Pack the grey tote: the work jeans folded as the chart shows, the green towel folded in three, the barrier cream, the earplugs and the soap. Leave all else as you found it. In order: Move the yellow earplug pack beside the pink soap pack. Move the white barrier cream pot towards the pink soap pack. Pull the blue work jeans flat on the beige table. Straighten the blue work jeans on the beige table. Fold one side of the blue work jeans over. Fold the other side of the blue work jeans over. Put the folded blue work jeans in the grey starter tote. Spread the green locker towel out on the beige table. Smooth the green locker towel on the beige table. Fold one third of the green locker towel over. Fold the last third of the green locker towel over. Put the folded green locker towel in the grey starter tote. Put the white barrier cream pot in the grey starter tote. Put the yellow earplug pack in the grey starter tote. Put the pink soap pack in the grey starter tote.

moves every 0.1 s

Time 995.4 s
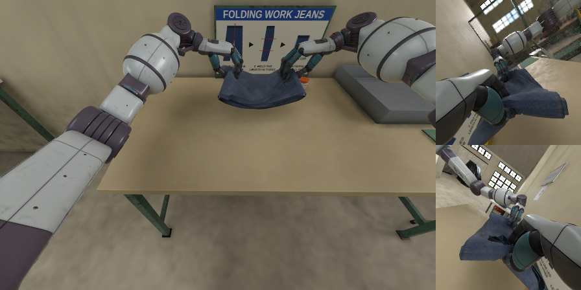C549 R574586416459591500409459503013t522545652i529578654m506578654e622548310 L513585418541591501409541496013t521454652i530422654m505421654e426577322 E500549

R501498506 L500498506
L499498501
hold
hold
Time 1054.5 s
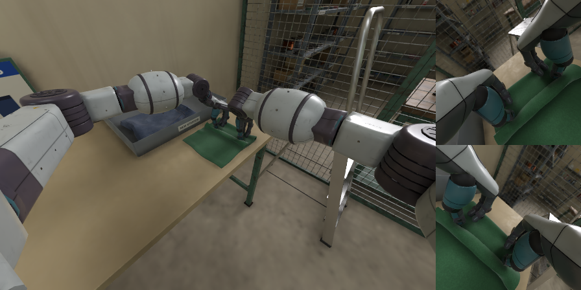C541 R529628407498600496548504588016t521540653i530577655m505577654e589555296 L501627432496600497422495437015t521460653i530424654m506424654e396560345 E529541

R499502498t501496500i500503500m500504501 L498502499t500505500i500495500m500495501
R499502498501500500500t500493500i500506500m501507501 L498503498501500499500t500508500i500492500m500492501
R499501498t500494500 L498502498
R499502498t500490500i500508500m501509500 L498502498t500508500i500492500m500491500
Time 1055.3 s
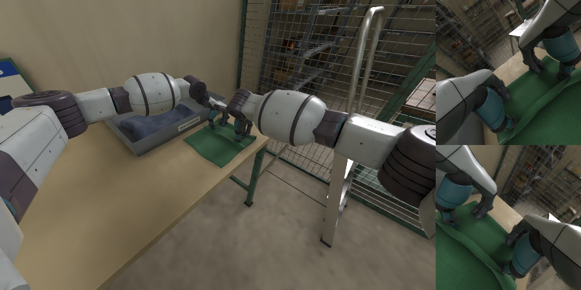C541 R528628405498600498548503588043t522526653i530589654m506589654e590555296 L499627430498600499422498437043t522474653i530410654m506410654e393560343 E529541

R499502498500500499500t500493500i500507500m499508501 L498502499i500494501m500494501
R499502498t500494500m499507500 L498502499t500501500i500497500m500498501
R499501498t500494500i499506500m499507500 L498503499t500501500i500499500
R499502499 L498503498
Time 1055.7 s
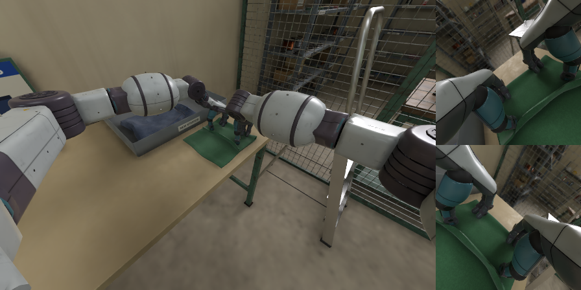C541 R527628404499600498548502588056t522520653i529596654m506596654e591555295 L498627430498600499422498437047t522474653i530408654m506407655e391560343 E529541

R499502499t500497500i500504500m500505500 L498502498t500503500i500499500m500499500
R499501499501500500500t500502500i501499500m500500501 L497503498500500500500t500505500i500498500m500498500
R499501498t500501501i501500501m500500501 L497503499m500499500
R498502498 L497502499t500507500i500496500m500496500
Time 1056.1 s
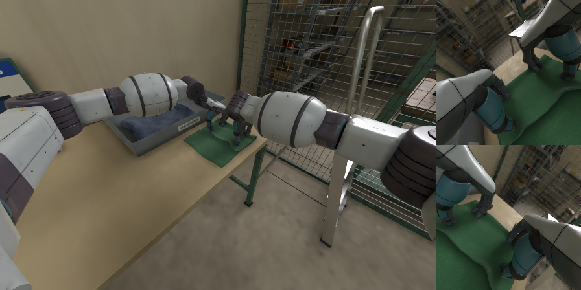C541 R527628403499600499548501588057t522520653i530597654m505597655e591555295 L497627429499600499422498437051t522477653i530406654m506406655e390560342 E529541

R498502498t500498500i500501500m500501500 L497502498i500498500m500498500
R498502498t500496500i500502500m500502500 L497503498t500508500i500494500m500494500
R498502498t500497500i500501500m500501500 L498503498500500500500t500505500i500497500m500497500
R498502498t500494500i500504500m500504500 L498503499t500508500i500493500m500494500
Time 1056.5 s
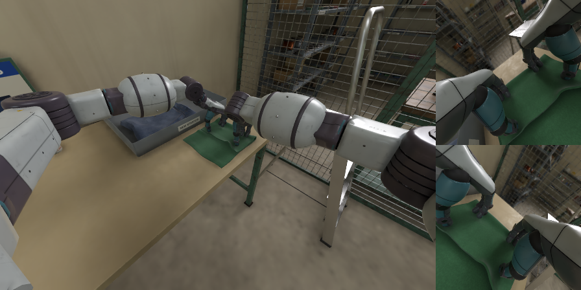C541 R526628402499600499548501588059t522519653i530599655m505599655e592555295 L496627428499600499422499437063t521484653i530401654m506401654e389560341 E529541

R499502498t500495500i500501500m501502500 L498503499t500505500i500495500
R499502497t500492500i500505500m501505500 L498502499t500508500i500492500m500492500
R499501497t500494500i500502500m501503500 L497502498t500505500i500495500m500494500
R498502498t499492500i500505499m500506500 L497503498t500507500i500492500m500492500
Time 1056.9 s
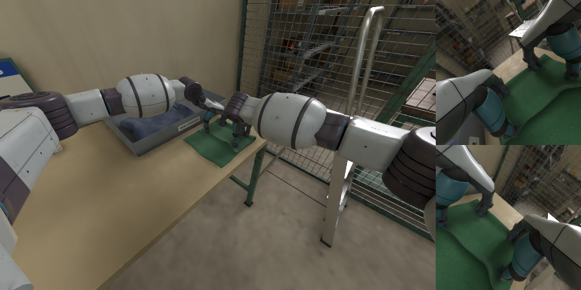C541 R526628401499600499548501588069t521514653i530603655m506603654e592555295 L495627427499600499422499437076t521491653i530395654m506395654e388560341 E529541

R498502498i500503499m500504500 L497503499500500500500
R498502498t500491500i500506500m500507500 L498503499t500507500i500492500m500492500
R499501498500500500500t500494500i500503500m500504500 L498503499
R499502498t500492500i500506500m499507500 L498502498t500503500i500493500m500493500
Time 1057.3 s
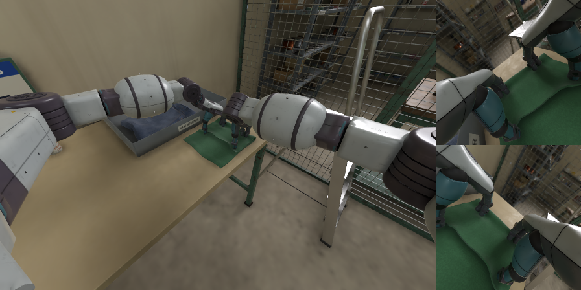C541 R525628400499600499548501588080t521507653i530608654m506608654e592555295 L494627427499600500422499437090t521497653i530387654m506387654e386560340 E529541

R499502498 L498502498500500500500i500493500m500494500
R499502498t500491499i500507500m499509500 L498503499m500495500
R499502498 L498503499t500502500i500494499m500495500
R499502498t501491499i500507500m500509500 L498502499
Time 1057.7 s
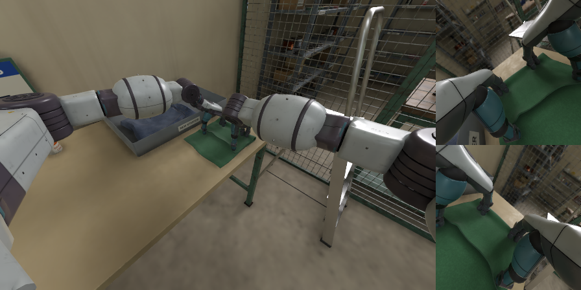C541 R524629399499600499548501588095t521500653i530615654m505615654e593556294 L493627426500600500422500437098t521499653i530381654m506380654e385560339 E529541

R499502499501500500500m500507500 L498502499t500503500i501496499m500497500
R499502499t501492500i500507500m500509500 L498503499i501497500m500497501
R499502498t500495500 L498502499t500502500
R500501498t500495500i500506499m500508500 L498502498t500503500i500497500m500497501
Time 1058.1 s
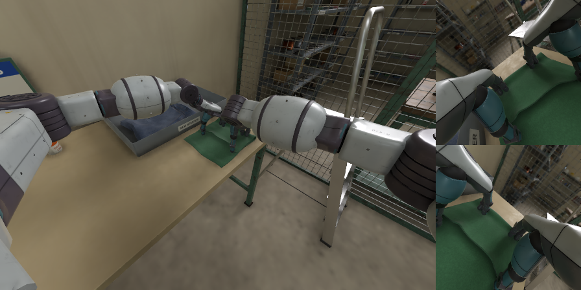C541 R524629398499600500548500588111t522491652i530622654m505623654e593556294 L492627425500600500422500437104t521502653i530377654m506377654e384560339 E529541

R500502498 L498503498499500500500i500498500m499499500
Rt500503501i500501500m501502500
Rt500511502i500494502m500495501 L500502500i500501501m499502500
Rt500518503i500488503m500491501 Li500503501m500503501
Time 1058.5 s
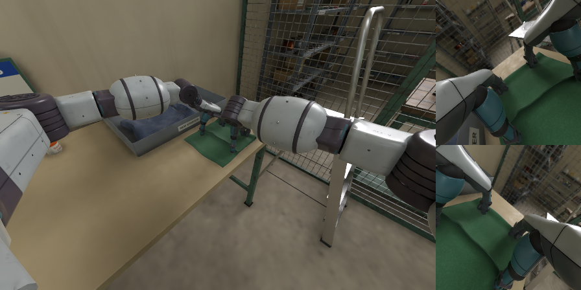C541 R524629398500600500548500588111t522494653i530624654m506626654e594556294 L492627425500600500422500437108t521504653i530376654m506375654e383560338 E529541

Rt500523502i500484502m500489501 Li500503501m500504501
Rt500519501i500487501 Li500503500
Rt500510500i500493500 Lt500496501i500502501m500501500
Rt500500499m500497500 L500503500t501492501i500504501m500502500
